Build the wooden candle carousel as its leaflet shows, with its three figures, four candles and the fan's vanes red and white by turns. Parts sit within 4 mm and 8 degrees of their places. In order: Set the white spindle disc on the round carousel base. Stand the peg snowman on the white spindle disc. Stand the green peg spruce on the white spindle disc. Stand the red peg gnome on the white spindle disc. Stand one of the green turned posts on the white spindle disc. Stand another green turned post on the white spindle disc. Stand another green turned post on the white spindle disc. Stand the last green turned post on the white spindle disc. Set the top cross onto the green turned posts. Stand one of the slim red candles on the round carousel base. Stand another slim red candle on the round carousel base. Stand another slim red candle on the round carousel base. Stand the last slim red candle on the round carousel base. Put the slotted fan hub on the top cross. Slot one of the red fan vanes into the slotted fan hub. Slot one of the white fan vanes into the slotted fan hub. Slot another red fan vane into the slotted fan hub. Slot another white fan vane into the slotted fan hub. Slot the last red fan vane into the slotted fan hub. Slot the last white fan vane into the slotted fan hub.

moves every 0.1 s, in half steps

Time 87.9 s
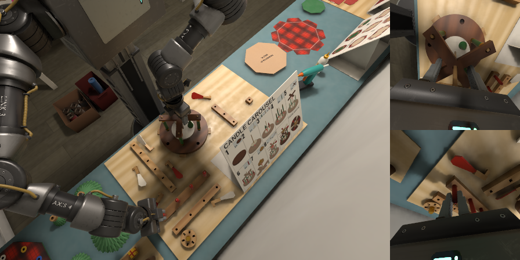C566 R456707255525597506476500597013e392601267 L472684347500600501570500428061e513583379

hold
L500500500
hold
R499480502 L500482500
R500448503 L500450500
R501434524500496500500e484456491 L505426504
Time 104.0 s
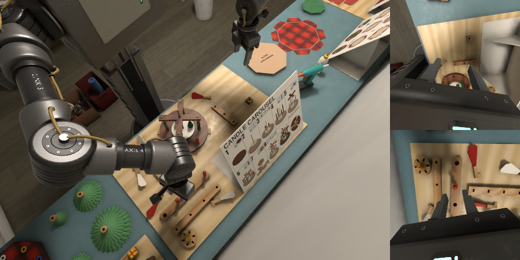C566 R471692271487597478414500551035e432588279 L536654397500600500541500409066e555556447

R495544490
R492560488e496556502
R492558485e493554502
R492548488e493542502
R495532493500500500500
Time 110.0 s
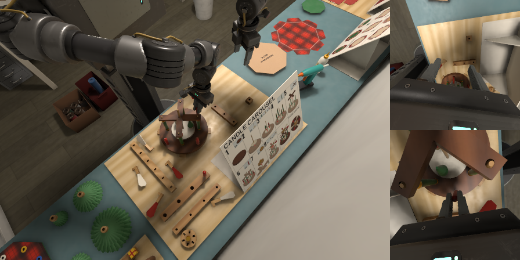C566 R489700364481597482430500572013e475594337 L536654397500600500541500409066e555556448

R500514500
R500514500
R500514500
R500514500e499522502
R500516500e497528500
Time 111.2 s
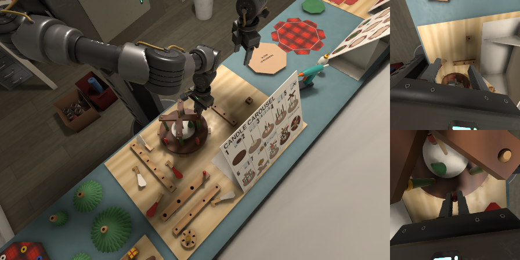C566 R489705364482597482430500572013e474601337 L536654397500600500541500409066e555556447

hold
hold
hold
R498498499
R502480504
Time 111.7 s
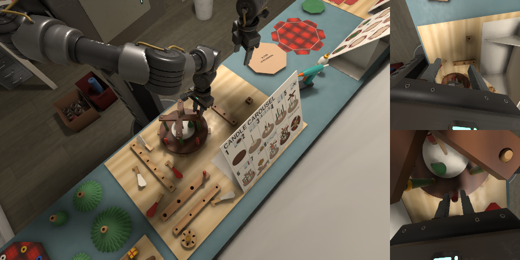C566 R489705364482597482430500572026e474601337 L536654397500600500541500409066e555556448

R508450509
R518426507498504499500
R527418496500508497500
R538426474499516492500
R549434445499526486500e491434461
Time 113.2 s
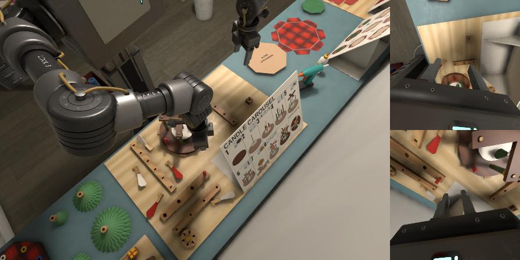C566 R496676314506599492493509599029e448577291 L536654397500600500541500409066e555556448

R469504398506536481500
R476520414507536482500
R491544440507532485500
R510572469506528487500
R518576491505520491500
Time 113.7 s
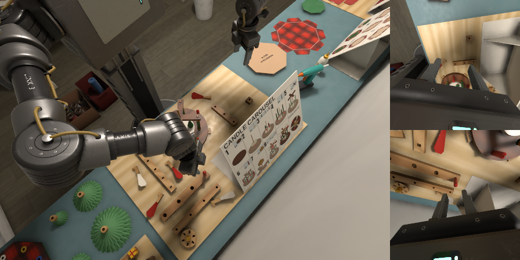C566 R492686295519598494525501597033e431585278 L536654397500600500541500409066e555556448

R514554499502510494500
R507528501
R503514500
R502508501500500500500
R500502500
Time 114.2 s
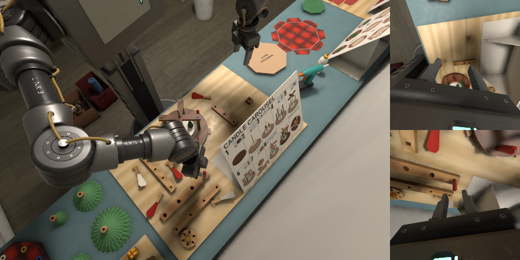C566 R493692295520598494528500596033e432592279 L536654397500600500541500409066e555556448

hold
hold
hold
hold
R504522498
R508544496e512526510
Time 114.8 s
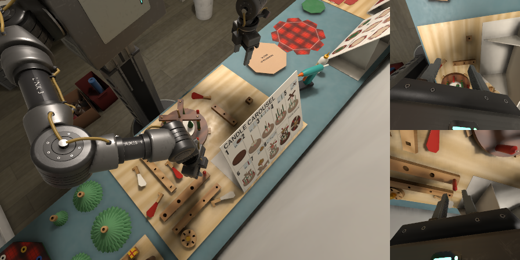C566 R494693295520598494528500596033e432593279 L536654397500600500541500409066e555556448

R510560498e518534516
R513558498
R510548498
R506532500
R503516500
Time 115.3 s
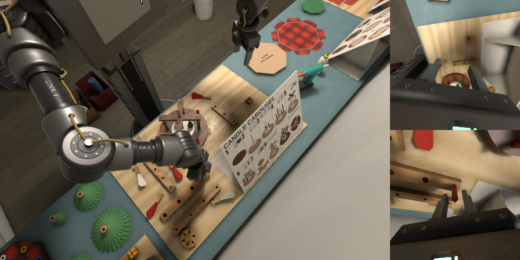C566 R496706294520598494527500596033e436601282 L536654397500600500541500409066e555556448

hold
hold
R500500500500500500467
hold
hold
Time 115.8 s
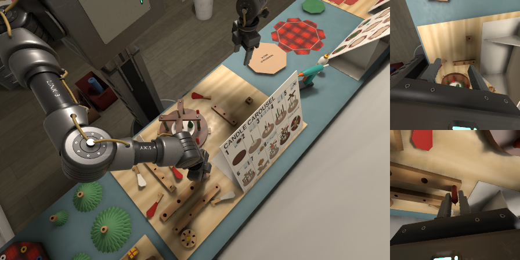C566 R496707294520598494527500596018e436602283 L536654397500600500541500409066e555556448

hold
hold
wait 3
R500466500
R499430502500502500500
R494406510500506500500
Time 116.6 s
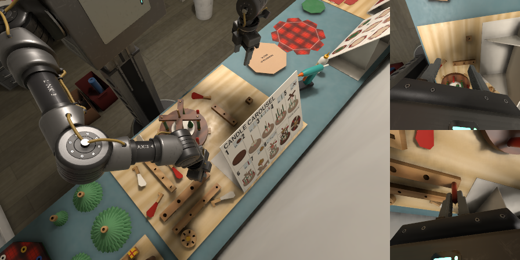C566 R496701294520598494528500596013e435597281 L536655397500600500541500409066e555556448

R486404522500510500500
R481400531502514501500
R479398534502516501500
R477396536500518503500e496424499
R477396536500518503500e499420504
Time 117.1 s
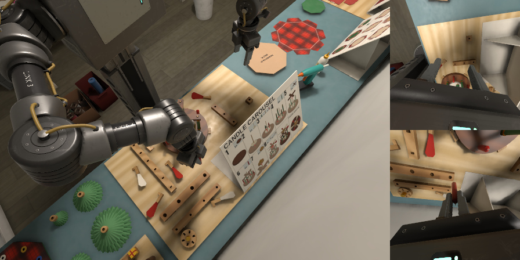C566 R492675301520598492539500592013e432581278 L536655397500600500541500409066e555556448

R476396540500518503500
R475396545500518503500
R468406554502520501500e506418521
R461420564502520501500e511412530
R453442581502520501500e522414542
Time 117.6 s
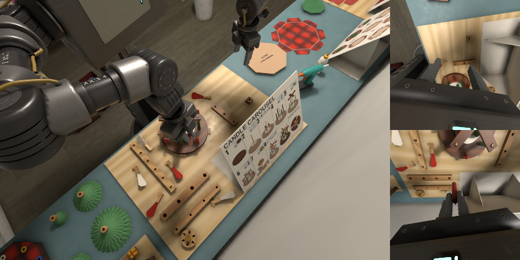C566 R486653312518598489552500585013e432560282 L536654397500600500541500409066e555556448

R447464591500520503500e536426554
R444482597500520503500e547446559
R444498600500518503500e558466562
R443516598502518501500e570488569
R445532593502520501500e579504580
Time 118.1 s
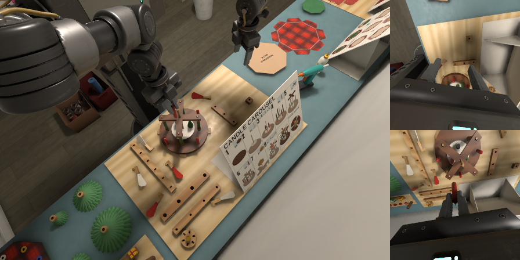C566 R473646335516598486566500575013e445548298 L536655397500600500541500409066e555556447

R450552584502520501500e587526589
R458570574502520501500e588532603
R467586561500520500500e585554598
R470596551500520500500e575582587
R474602543500518500500e562612566
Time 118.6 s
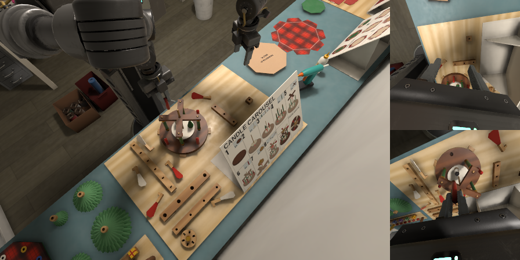C566 R461665355512598484579500561013e466560321 L536654397500600499541500409066e555556448

R475602539500516500500e549620560
R476600537498516499500e537614558
R477594536498516499500
R484578528498512499500
R490560518
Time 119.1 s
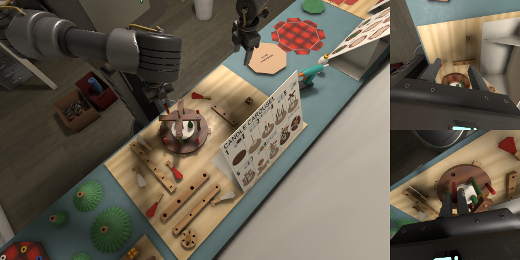C566 R456690364510598481587501549013e475587335 L536654397500600500541500409066e555556447

R495542506501502498500
R498528499e493538486
R500516497e491534479
R500508500e493526484
Re495514493
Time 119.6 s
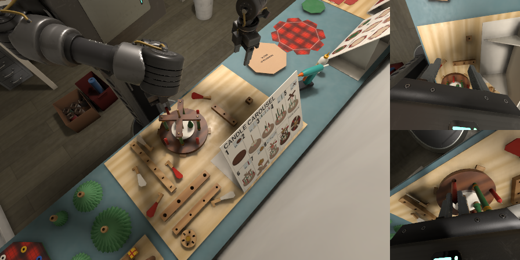C566 R455697365510598482587500549013e473597333 L536654397500600500541500409066e555556448

hold
R500502500
hold
hold
hold
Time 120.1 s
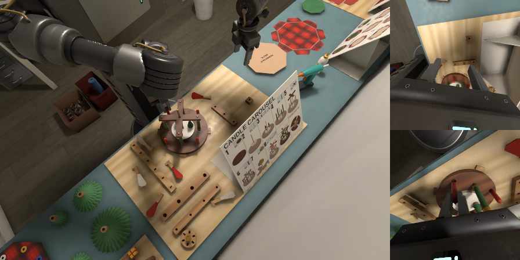C566 R455697365511598482587500548013e473598333 L536654397500600500541500409066e555556447

R500508500
R500516497
R500518497
R500514500
R499512502
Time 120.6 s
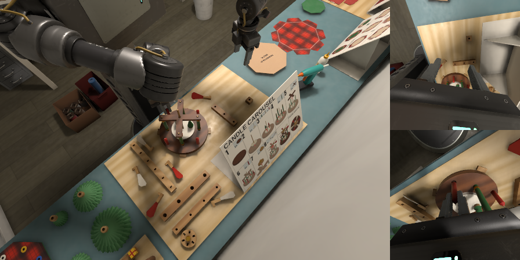C566 R455700364510598482587500548013e472601332 L536654397500600500541500409066e555556447

R500512500
R500512500
R500516500
R498518499
R498516499
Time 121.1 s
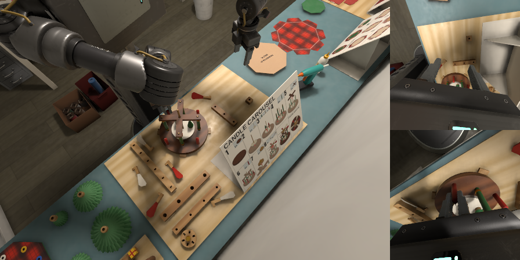C566 R455704365510598482587500549013e472605331 L536654397500600500541500409066e555556447

R501508498
hold
hold
hold
R500502500500500500513
hold
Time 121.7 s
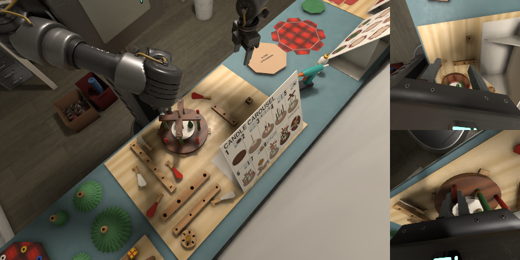C566 R455705365510598482587500549013e471605331 L536654397500600500541500409066e555556447

hold
hold
hold
hold
R497482503
R494452508
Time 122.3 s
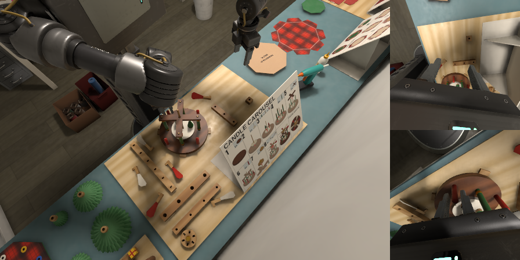C566 R455704365510598482587500549026e471605331 L536654397500600500541500409066e555556447

R492426512
R493416515
R496410505e515406523
R502406486497500500500e509378518
R506420455497500500503e491386474
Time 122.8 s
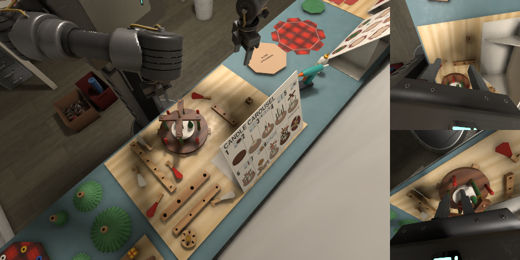C566 R454683366511598481587500549026e475583337 L536655397500600500541500409066e555557448

R512444424e468424418
R516476401500500500504e450462374
R519490388
R521498389
R519498391
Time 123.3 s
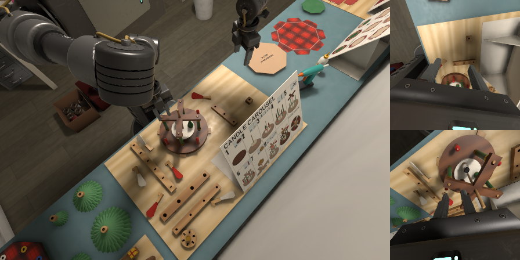C566 R458676345511598481587500549030e462572308 L536654397500600500541500409066e555556447

R521498392498500499503
R519498391
R519500391498500499500
R519500391
R521500392498500499500
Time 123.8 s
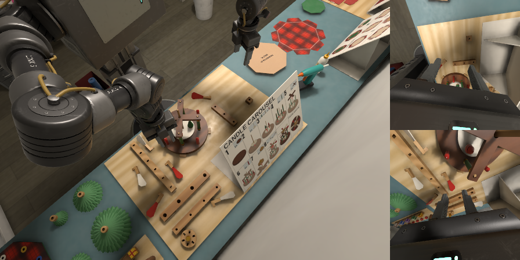C566 R463676317511597480587500549033e438571283 L536654397500600499541500409066e555556448

R521498392e416514447
R519498391498500499504e418516454
R518500392498500499500
R519502391498500499504
R521506392
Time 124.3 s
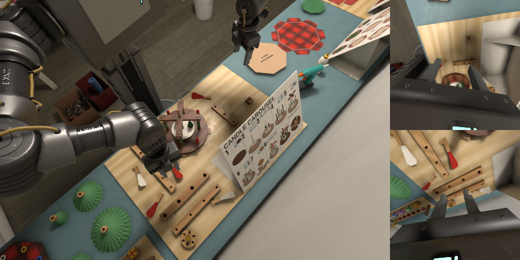C566 R468676286512597479587500549039e419574273 L536654397500600500541500409066e555556448

R520514393498500499500
R521524395
R519534398e488540492
R516544401497500500500e495546496
R518548405496500499503
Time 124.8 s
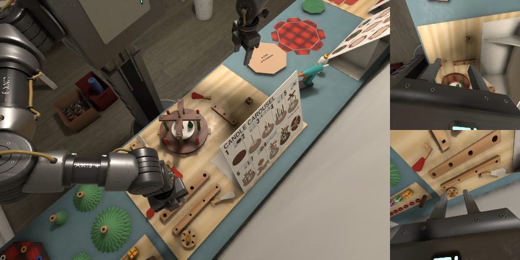C566 R473681262512597479587500548039e414582270 L536654397500600499541500409066e555556448

R519552409
R520554415
R516554425e522562514
R513546448e522556514
R508538472e518538513
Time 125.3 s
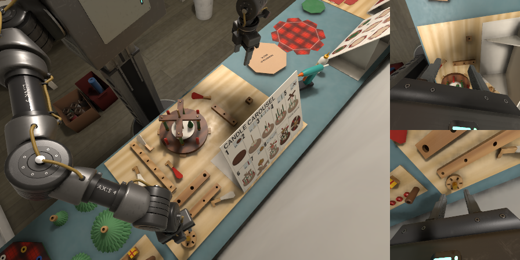C566 R477694240512597478587501549042e420595273 L536655397500600500541500409066e555556448

R508524491
R503516500498500499500
hold
hold
R500500500
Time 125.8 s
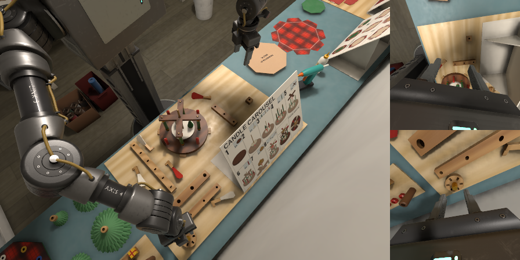C566 R478699238512597477587500549042e422598274 L536654397500600500541500409066e555556448

hold
hold
hold
R502522494
R505544488
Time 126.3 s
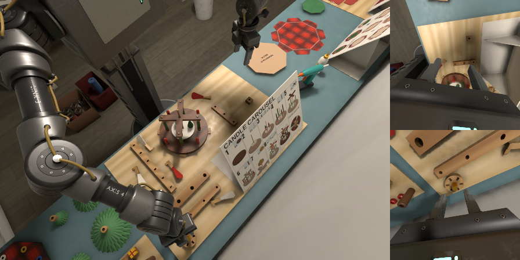C566 R478700238513597477587500549042e422599275 L536654397500600500541500409066e555556448

R504560485
R507560485
R505548488
R505532494
R503514497
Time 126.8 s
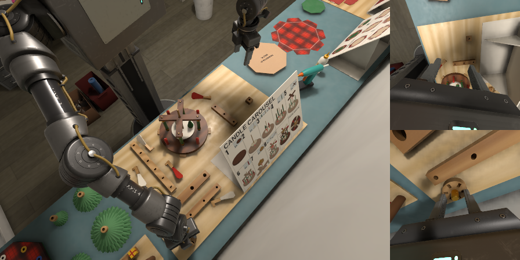C566 R479713234512597477587500549042e429611281 L536654397500600500541500409066e555556448

hold
hold
R500500500500500500460
R500500500500500500460
R500500500500500500460
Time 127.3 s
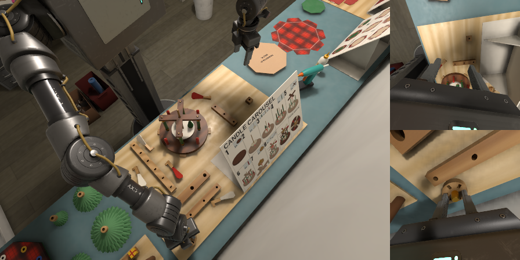C566 R479714234512597477587500549032e430612282 L536654397500600500541500409066e555556448

R500498500500500500468
hold
hold
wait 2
R500468506500502500500 L476522501496510499494
R498436514500504500500 L452548501491520498487
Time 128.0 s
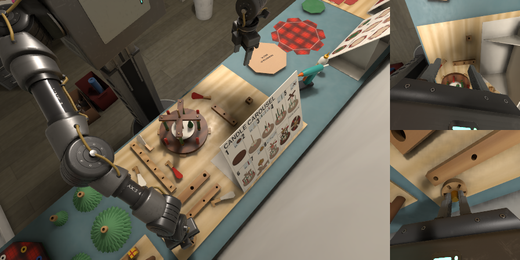C566 R479712235512597477588500548017e429610281 L535656397500600499539499408066e555557447

R497414531500508500500 L434568504488528498500
R494414553502510501500 L431574504488530498487
R497410563503512500500 L430580506487530500500
R497410566503514500500e476430482 L431582504486530498493e504578467
R497410566502514501500 L431582504486530498500
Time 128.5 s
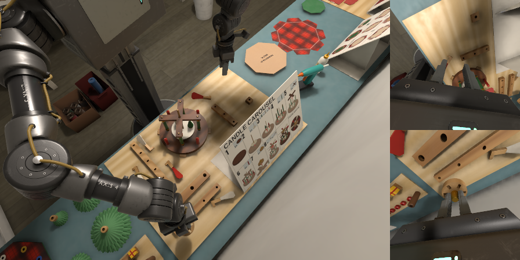C566 R479690247511597477592499540017e419592273 L518675398500599488514488402038e557574440

R496412567502514501500 L429580503487530497493
R495418571502516501500 L428580505487530500500
R495422577502516501500 L429578503487530500495
R494432587502514501500e516454509 L441572502488526498500
R495442595502514501500e528446516 L455564501491520498500
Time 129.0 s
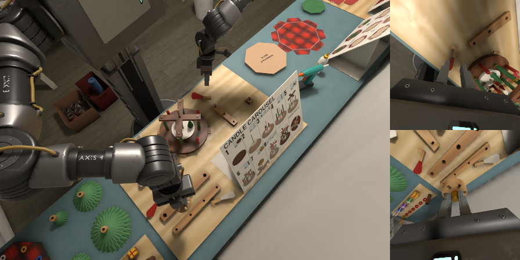C566 R478670265508597476596499528017e418578272 L500695398497598478488478403026e555599434

R494456603502516501500e542440525 L476548498493510499500
R495468605502516501500e549440531 L490532497497504500500
R493476607502514501500e557442541 L498518496
R493480610500514503500e560454543 L500510497
R492482611500514503500e567458551 L500504497
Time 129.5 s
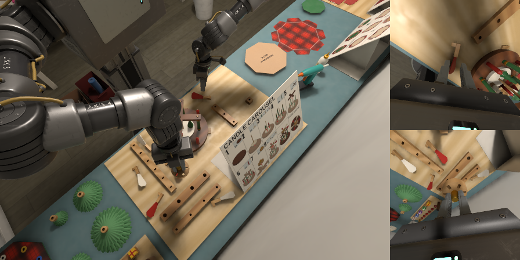C566 R476662292505597475599500516017e430564280 L497703397496597476483476404026e554608435

R493482610502514501500e567458557
R493484610502516501500e568460563
R493482610502516501500e569456574
R493482610502514501500e566460580
R493482610500514500500
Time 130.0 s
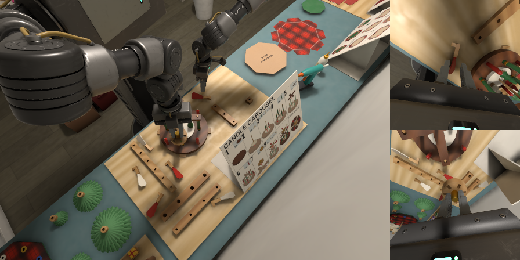C566 R475657319501597475600500503017e447554297 L497703397496597476483476404026e554609435

R493484610500514500500
R493482610500514500500e556472592
R495482608502514501500e548460601
R493484604502512501500e541468597
R494498587500510500500e536496575
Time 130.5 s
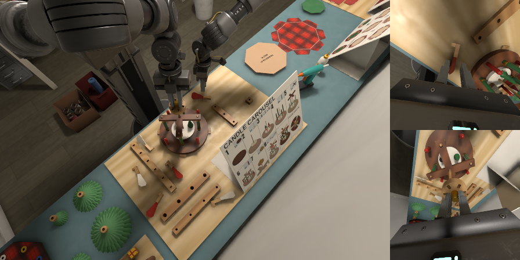C566 R473653347498597474600500491017e461546320 L497703397496597476483476404026e554609435

R495516561500508500500e531516553
R498524530
R501524508
R501516498
R500508500500500500500
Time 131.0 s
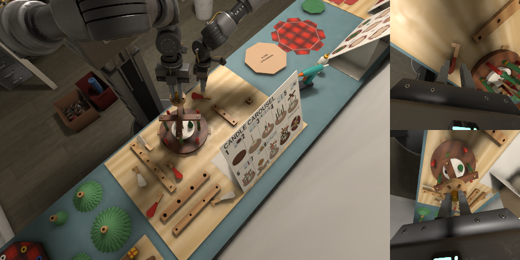C566 R473657355497597475599500488017e466551327 L497703397496597476483476404026e554609435

hold
R499502502
hold
hold
hold
